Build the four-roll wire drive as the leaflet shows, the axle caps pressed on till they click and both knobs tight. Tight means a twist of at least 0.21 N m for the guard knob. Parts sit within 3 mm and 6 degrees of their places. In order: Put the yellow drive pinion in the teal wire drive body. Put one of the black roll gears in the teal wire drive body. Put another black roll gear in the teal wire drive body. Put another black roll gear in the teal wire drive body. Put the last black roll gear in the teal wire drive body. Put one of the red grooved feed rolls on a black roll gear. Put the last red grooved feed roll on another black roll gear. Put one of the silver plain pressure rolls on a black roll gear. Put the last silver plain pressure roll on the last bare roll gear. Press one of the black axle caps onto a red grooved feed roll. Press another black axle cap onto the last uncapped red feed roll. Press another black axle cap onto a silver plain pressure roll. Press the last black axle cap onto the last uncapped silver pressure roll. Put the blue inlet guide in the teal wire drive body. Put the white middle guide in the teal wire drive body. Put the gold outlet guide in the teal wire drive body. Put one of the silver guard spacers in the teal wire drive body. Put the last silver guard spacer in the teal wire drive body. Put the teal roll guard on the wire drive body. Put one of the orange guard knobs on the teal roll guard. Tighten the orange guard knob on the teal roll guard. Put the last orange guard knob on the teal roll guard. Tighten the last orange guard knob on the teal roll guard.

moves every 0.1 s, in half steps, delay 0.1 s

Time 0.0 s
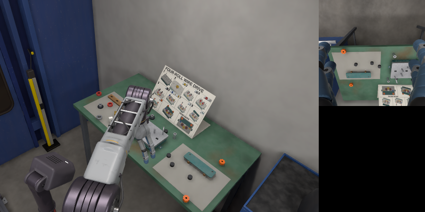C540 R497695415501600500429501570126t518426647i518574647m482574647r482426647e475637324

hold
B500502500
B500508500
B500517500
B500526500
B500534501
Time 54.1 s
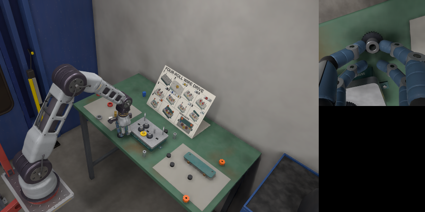C540 R472782514500600500449500586019t519484647i518519647m482515646r482485646e423655465

Rm500496500r500504500
Rt500505498i500491497m500494497r500506497
Rt500510496i500483494m500487494r500513494
Rt500515494i500477490m500482491r500518491
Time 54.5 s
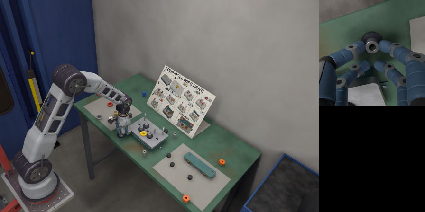C540 R472782515500600500449500586018t519484646i518518647m482509645r482491645e423656465

Ri500479491m500486493r500514493
Rt500515494m500487494r500513494
Ri500479491
Rt500510496i500485494m500493497r500507497
Rt500506498i500491497m500499500r500501500
hold
Rt500507498
hold
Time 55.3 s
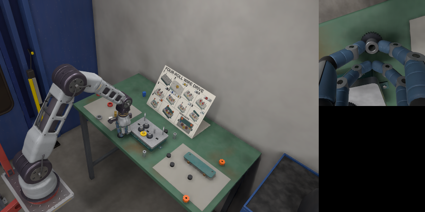C540 R472782515500600500449500586016t519484646i518517646m482507644r482493644e423656465

hold
R500482500
R503462499
R512434500500496500500
R523418501500492500500
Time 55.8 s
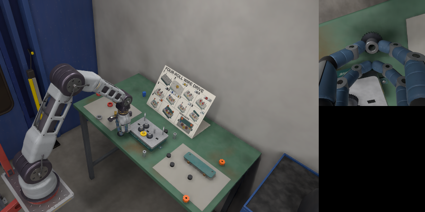C540 R472777514500600500449500586016t519484647i518517647m482507644r482493644e422654463

R549412501500486500500t500509497i500488496m500495498r500505498
R575422502500478500500t500510496i500486495m500493497r500507497
R599442503500470500500t500512495i500484494m500491496r500509496
R612460501500464500500t500513495i500482493m500489495r500511495
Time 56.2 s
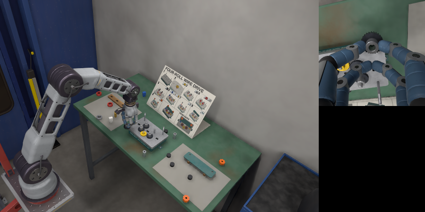C540 R484760514500600500438500579016t519485647i518517647m482506644r482494644e421652459

R619480501498460499500t500514494i500479492m500488494r500512494
R616488502498460499500t500515493i500478490m500487493r500513493
R606496503500466500500
R593502501501472498500
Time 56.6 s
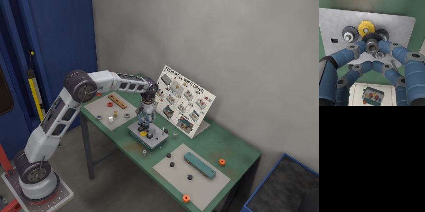C540 R508755514499600499419500559015t519486646i518516647m482506644r482494644e434660462

R568508502501482498500
R545514501501490498500
R522516500500496500500
R507514500
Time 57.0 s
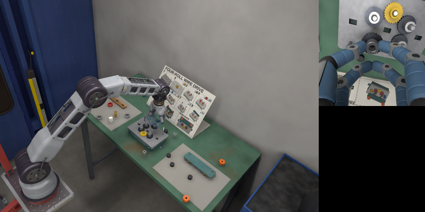C540 R521757514499600500413499549015t519486646i518516646m482505644r482495644e445669464

R502508501
hold
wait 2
R498502499
R498506499
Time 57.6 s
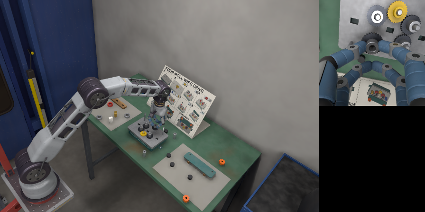C540 R521759514499600500413500549015t519486646i518516646m482505644r482495644e446670465

R499510497
R499512497
R498510499
R500510500
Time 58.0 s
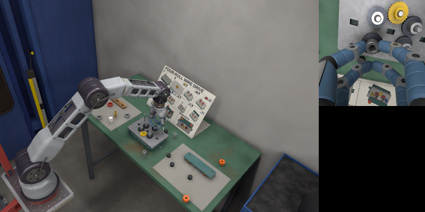C540 R521761514499600500413500549015t519486646i518516646m482505644r482495644e446670465

R500510500
R500512500
R500510500
R500512500
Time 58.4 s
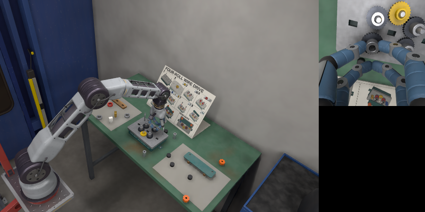C540 R521763514499600500413500549015t519486646i518516646m482505644r482495644e446671465

R500510500
R500510500
R500510500
R500512500
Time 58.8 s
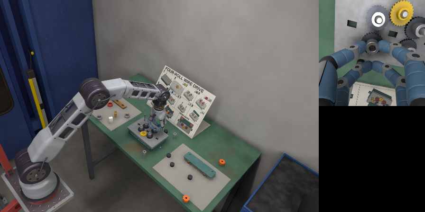C540 R521765514500600500413500549015t519486646i518516646m482505644r482495644e447671465

R500512500
R500512500
R500512500
R500512500
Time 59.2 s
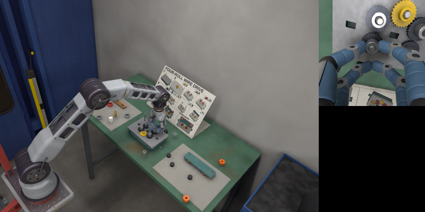C540 R521768514499600500413500549015t519486646i518516646m482505644r482495644e447672466

R500508500
hold
Ri500479491
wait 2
Rt500507497i500489496m500493497r500507497
Rt500499500i500499500m500499500r500501500
Ri500501500m500501500r500499500
hold
Rt500499500i500501500m500501500r500499500
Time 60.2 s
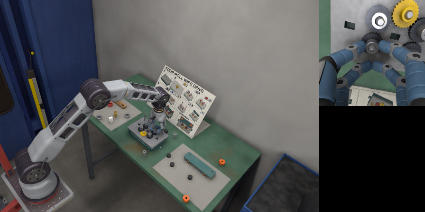C540 R521769514499600500413500549018t519484646i518518647m482507644r482493644e448673466

hold
Rt500496500i500504500m500503500r500497500
hold
Rt500498500i500503500m500504500r500496500
Ri500500499m500508501r500492501
Ri500498500m500508502r500492502
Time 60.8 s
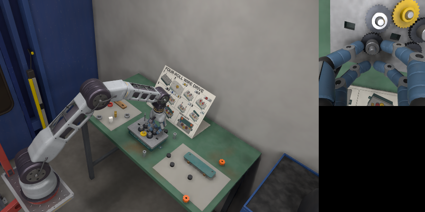C540 R521770514499600500413500549026t519480646i518522647m482510644r482490644e448673466

R500498500m500507502r500493502
Rm500505501r500495501
R500498500m500503501r500497501
R500498500
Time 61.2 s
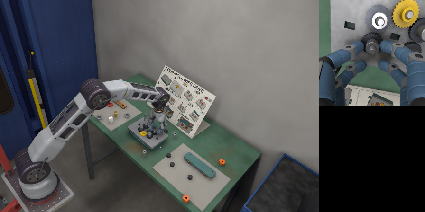C540 R521769514499600500413500549024t519480646i518520647m482518646r482482646e448673466

hold
hold
hold
R497480501t500496500i500503500m500504500r500496500
R495458504t500493500i500507500m500507500r500493500
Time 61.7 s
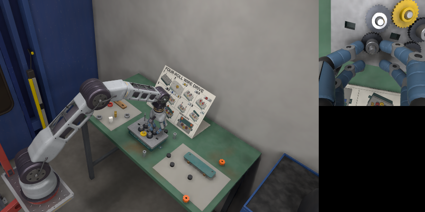C540 R521769514499600500413500549024t519480646i518520647m482520647r482480647e448672466

R483428515498500499500t500490500i500510500m500510500r500490500
R466418526496500502500t500489500i500511500m500511500r500489500
R439422546495498504500
R421446563492500504500t500496500
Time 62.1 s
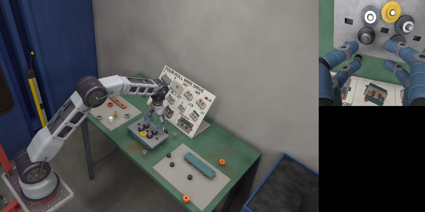C540 R517756517500600499413500549042t519471646i518529647m482529647r482471647e443668466

R406474574489500505500
R402496577488500507500
R400514576488500507500
R400524576488500507500
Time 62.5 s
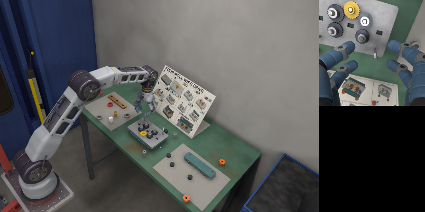C540 R500749531496600492413500549051t519467646i518533647m482533647r482467647e435667473

R403534575487500508500
R405540576487500508500
R403540575487500508500
R403540575488500507500
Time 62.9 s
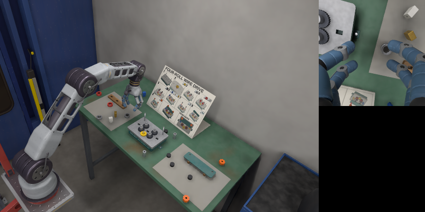C540 R480755546491598483413500549051t519467646i518533647m482534647r482466647e429671484

R404542573488500507500
R406542574488500507500
R407544573491500506500
R409542569491500506500
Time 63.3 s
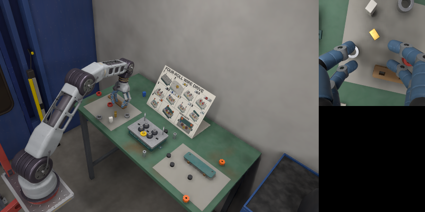C540 R460764562487596475413501549051t519467646i518533647m482534647r482466647e423681498

R425540556
R445538543496500502500
R467530524499500502500
R481526514
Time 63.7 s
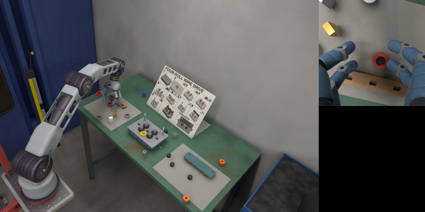C540 R445772574484594470413501549051t519467646i518533647m482534647r482466647e418692508

R492514504
hold
hold
hold
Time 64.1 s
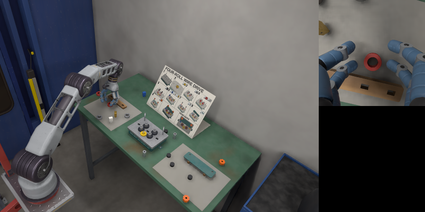C540 R442776576484594470413500549051t519467646i518533647m482534647r482466647e417695510

R502508501499500502500t500503500i500497500m500497500r500503500
R501516503t500506499i500490498m500490498r500510498
R501524503t500501500i500498500m500499500r500501500
R499522502t500503500i500495499m500495499r500505499
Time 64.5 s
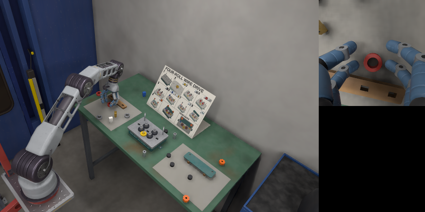C540 R442778576483594470413500549042t519470646i518528646m482529646r482471646e418696511

R499520502t500499501i500503501m500503501r500497501
R500514500
hold
Rm500501500r500499500
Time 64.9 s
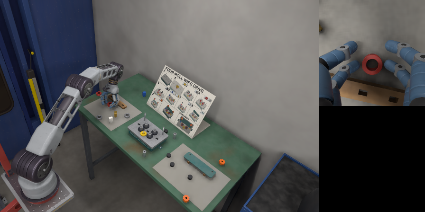C540 R442781576483594470413500549044t519470647i518529647m482530647r482470647e418698511

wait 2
R499500502t500502500i500498500m500498500r500502500
R498500503t500506500i500495500m500495500r500505500
hold
Rt500506500i500495500m500495500r500505500
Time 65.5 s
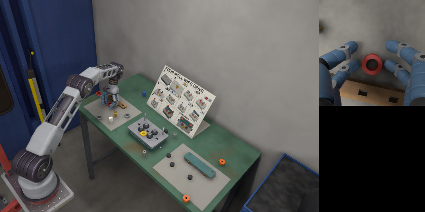C540 R442781577483594470413500549041t519472647i518528647m482529647r482471647e418698511

Rt500505500i500495500m500495500r500505500
Rt500501500i500499500m500499500r500501500
Rt500506498i500490497m500490497r500510497
Rt500513495i500481493m500480493r500521493
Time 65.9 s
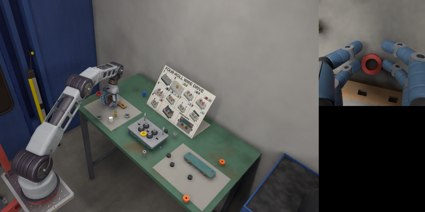C540 R442781577483594470413500549029t519478647i518523647m482525647r482474647e418698512

Rt500516493i500477490m500475490r500526490
Rt500510496i500485494m500477492r500523492
Rt500490504i500513505m500497500r500503500
Ri500517507
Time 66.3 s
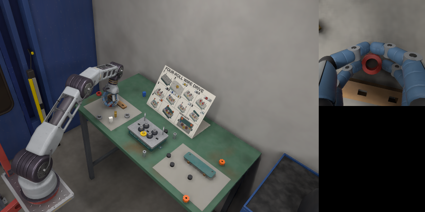C540 R442781577483594470413500549000t519491641i518504639m482523646r482477646e418698512

Rm500496500r500504500
Rm500495500r500506500
Rm500494500
Rm500493499r500507499
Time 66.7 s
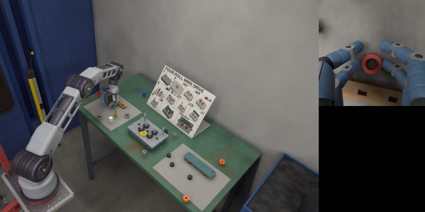C540 R442781577483594470413500549025t519480646i518520646m482524647r482475648e418698512

R500498500r500508498
R501484498m500492498
R504466493r500509498
R521448475m500491497
R542446454499502497500m500490497r500510497
